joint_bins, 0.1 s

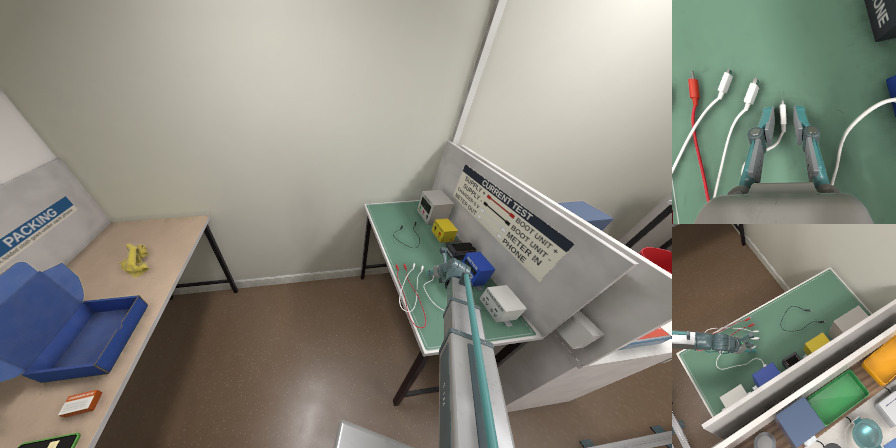R joints 7 76 110 104 17 -44 -31, 826 -53 19, 56 14 -82, 24 -97 0, 25. Torso joints 676. Base. Camera 37 195 877, 74 23 -63, 29 -96 0

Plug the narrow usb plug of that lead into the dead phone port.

128 128 128 128 128 128 128 0 128 128 128 128
